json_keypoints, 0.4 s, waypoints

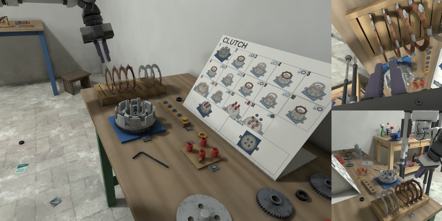R 726 -12 158, -19 -38 -90, 70 -70 14, 12. Base. Camera 71 -459 392, 83 25 -51, 31 -95 5
{"arm": {"points": [749.4, 34.3, 266.3, 714.8, -0.5, 155.7, 737.2, -22.8, 160.3]}, "base": [0.0, 0.0, 0.000]}

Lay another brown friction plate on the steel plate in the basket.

{"arm": {"points": [769.1, 31.7, 234.8, 725.6, 8.2, 124.3, 749.2, -13.5, 124.3]}}
